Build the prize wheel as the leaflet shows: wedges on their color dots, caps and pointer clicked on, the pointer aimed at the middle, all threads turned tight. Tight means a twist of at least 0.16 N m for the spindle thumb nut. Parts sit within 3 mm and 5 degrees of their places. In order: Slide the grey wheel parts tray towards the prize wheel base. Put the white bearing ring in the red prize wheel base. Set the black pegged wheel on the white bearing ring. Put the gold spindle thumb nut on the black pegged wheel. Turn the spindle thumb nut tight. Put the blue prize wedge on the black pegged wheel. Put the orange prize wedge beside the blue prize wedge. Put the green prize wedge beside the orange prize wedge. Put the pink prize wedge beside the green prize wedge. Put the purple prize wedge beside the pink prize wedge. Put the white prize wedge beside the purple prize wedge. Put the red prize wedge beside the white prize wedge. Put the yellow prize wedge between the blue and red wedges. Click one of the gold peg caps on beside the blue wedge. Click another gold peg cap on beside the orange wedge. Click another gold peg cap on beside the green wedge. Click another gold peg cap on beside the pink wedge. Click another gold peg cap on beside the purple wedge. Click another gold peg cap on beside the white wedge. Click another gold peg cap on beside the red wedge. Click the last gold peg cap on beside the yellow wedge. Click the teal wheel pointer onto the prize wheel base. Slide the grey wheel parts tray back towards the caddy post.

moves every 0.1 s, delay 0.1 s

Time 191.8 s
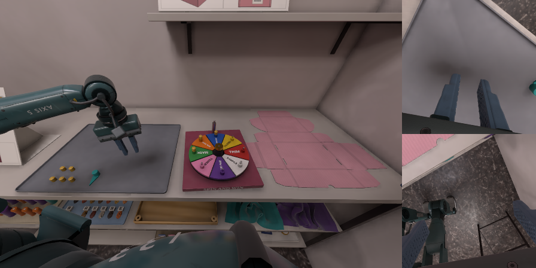C540 R617562280500600501596500473110e629513206 L436585329500600500407501463024e378536287 E516540

L438505486499489500500
L439507487500489500500e488512446
L439509487500489501500e492513451
L441511487500489501500e496512456
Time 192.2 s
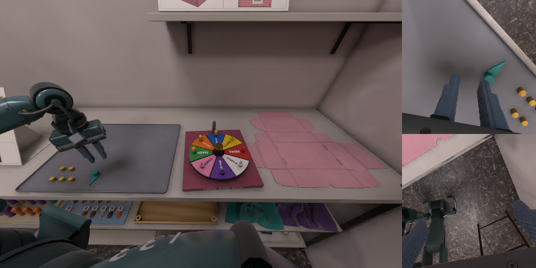C540 R617562280500600501596500473110e629513206 L410587323501600500415501448024e370540264 E516540

L446513488500490501500
L454514490500491500500
L463515492500493500500
L473515494500495501500
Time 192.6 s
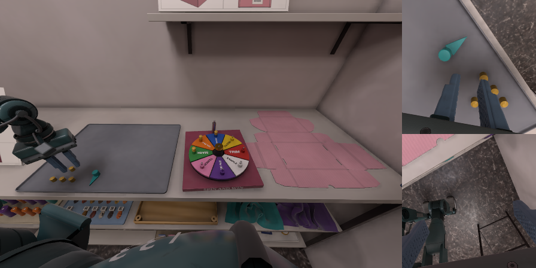C540 R617562280500600501596500473110e629513206 L389593318501600500423501437024e369544247 E516540

L484514497
L492510499500499500500
L497506499
hold
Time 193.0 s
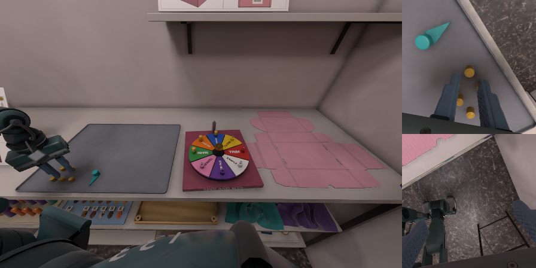C540 R617562280500600501596500473110e629513206 L383598317500600500425500434024e369544243 E516540

hold
hold
hold
L500507500e500502500
L500515500e500502500
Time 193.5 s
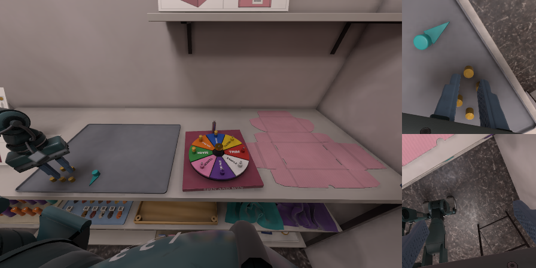C540 R617562280500600501596500473110e629513206 L383599317500600500425500434024e369544243 E516540

L500519500e500501500
L501517500e500500500
L501515500e500501501
L500511500
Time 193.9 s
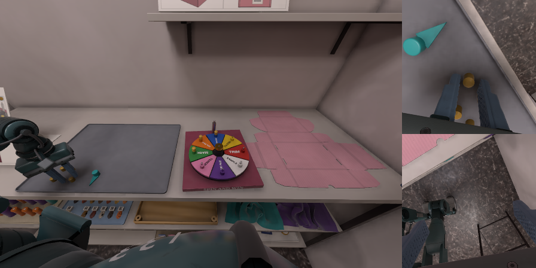C540 R617562280500600501596500473110e629513206 L383606317500600500425500434024e369544243 E516540

L499506500
L500502500
hold
hold
L500500500
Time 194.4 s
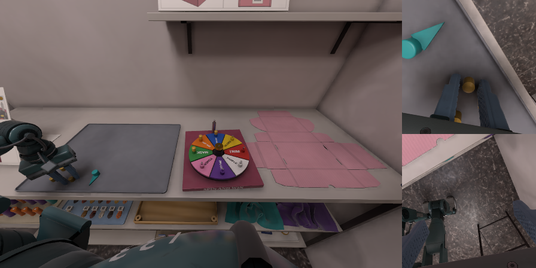C540 R617562280500600501596500473110e629513206 L383608317500600500425500434024e369544244 E516540

L500500500500500500476
hold
hold
hold
L500499500
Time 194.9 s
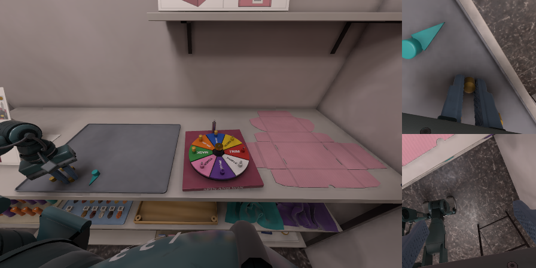C540 R617562280500600501596500473110e629513206 L383608317500600500425500434014e369544244 E516540

L500494500
L501487500
L508480500
L517476501
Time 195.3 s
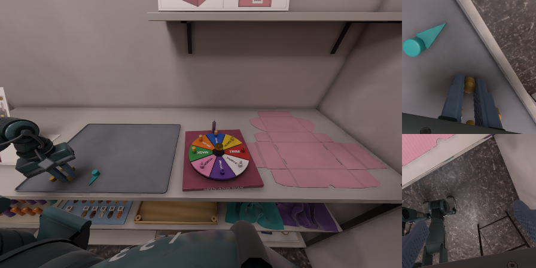C540 R617561280500600501596500473110e629513206 L383604317500600500425500434014e369544244 E516540

L532477502
L545481503500499500500e500500520
L556485504e500498529
L562487504e501494537
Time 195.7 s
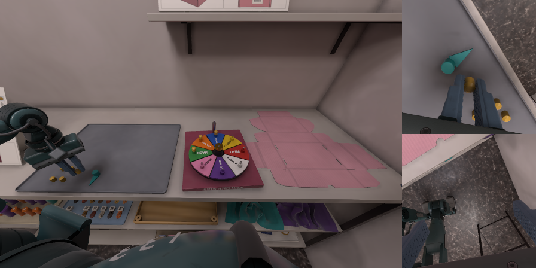C540 R617562280500600501596500473110e629513206 L398596318500600500426500433014e369544248 E516540

L565489503499499499500e503492544
L565491504
L565492504500499500500
L565494504500499500500
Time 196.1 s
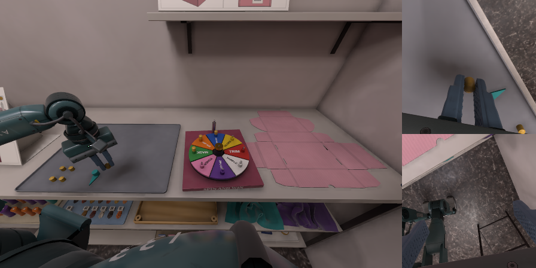C540 R617561280500600501596500473110e629513206 L425591320500600500426500433014e370540266 E516540

L565495504500498499500
L565496504e534484561
L566496504e540482560
L566496505500499499500e548485557
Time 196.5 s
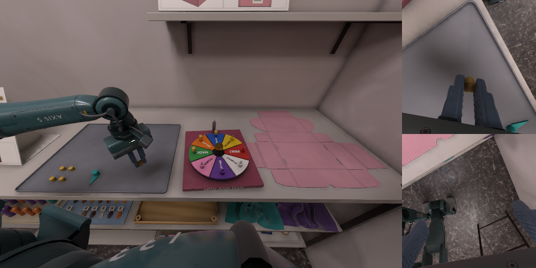C540 R617561280500600501596500473110e629513206 L453589321500600500427499431014e381535291 E516540

L566498504500498499500e554489552
L565499504e556490545
L560500504e555492536
L553501504500499499500
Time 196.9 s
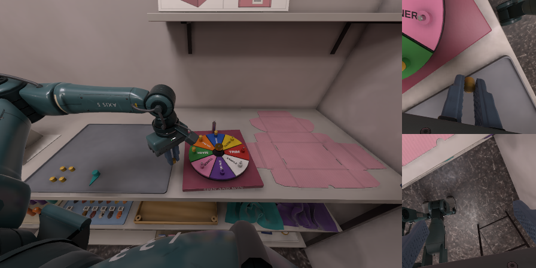C540 R617562280500600501596500473110e629513206 L480588323500600500429500430014e403529314 E516540

L544501503
L536501502
L526501502
L516502502
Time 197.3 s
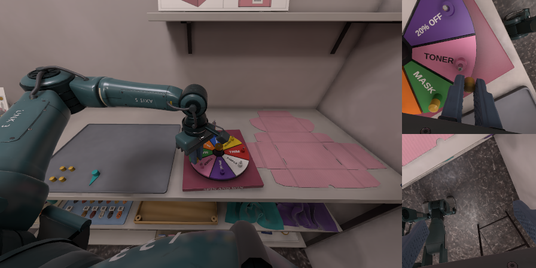C540 R617562280500600501596500473110e629513206 L497589324500600500429500429014e421528323 E516540

L508501501
hold
L500500500
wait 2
L499502500
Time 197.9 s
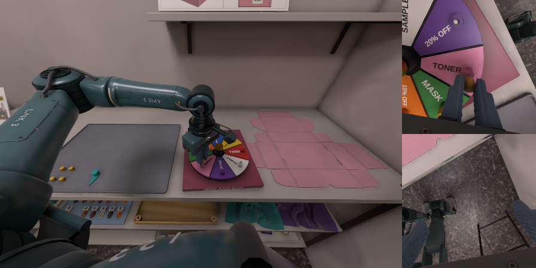C540 R617562280500600501596500473110e629513206 L501589324501600500429500429014e426528324 E516540

L499504500
L500506501
L500506500
L500506500
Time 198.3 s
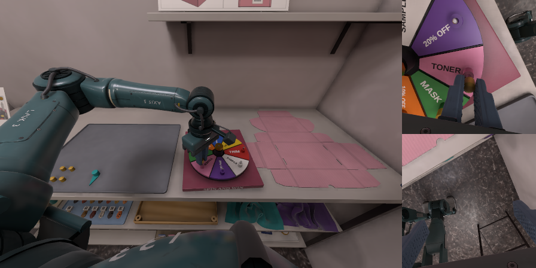C540 R617562280500600501596500473110e629513206 L500591324500600500429500429014e425529324 E516540

L500505500
L500506500
L500506500
L500506500
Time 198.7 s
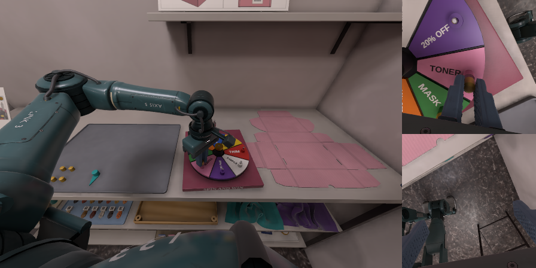C540 R617562280500600501596500473110e629513206 L500593324500600500429500429014e426530324 E516540

L500506500
L500507500
L500508500
L500510500
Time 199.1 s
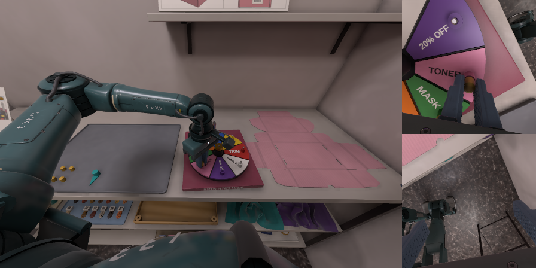C540 R617562280500600501596500473110e629513206 L501594325501600500429501429014e426531325 E516540

L499513500
L499514500
L500500501
hold
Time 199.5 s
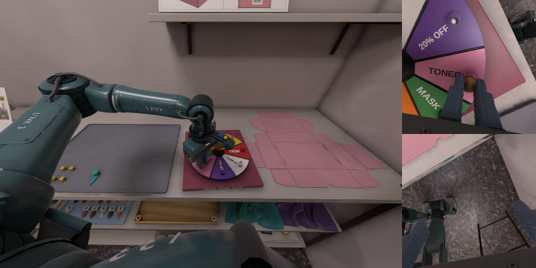C539 R617562280500600501596500473110e629513206 L501595325501600501429501429014e426531325 E516540

hold
L500502500
hold
hold
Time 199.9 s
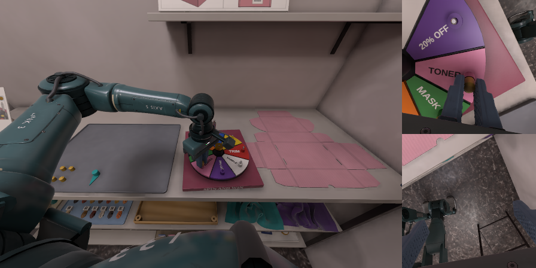C540 R617562280500600501596500473110e629513206 L501594325501600500429500430014e426531325 E516540

hold
L500500500
hold
hold
hold
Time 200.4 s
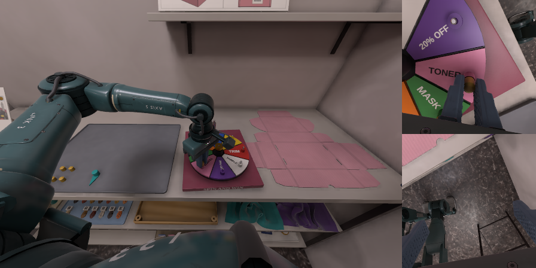C540 R617562280500600501596500473110e629513206 L501594324501600500429500429014e426531325 E516540

L500500500
hold
hold
hold
L500501500500500500510
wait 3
